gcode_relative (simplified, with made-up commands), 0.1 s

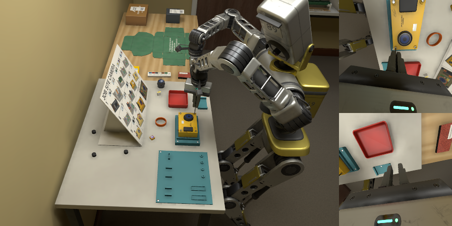R 360 -271 123, 0 0 -100, 0 -100 0, 16. L 352 -45 115, 0 -1 -100, 97 -25 0, 2. Base. Camera 476 947 942, 0 -75 -67, -100 -3 4

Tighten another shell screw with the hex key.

T2 G91 G1 X0.0 Y0.0 Z0.0 A0.0 B-0.1 C-0.3 S0.0
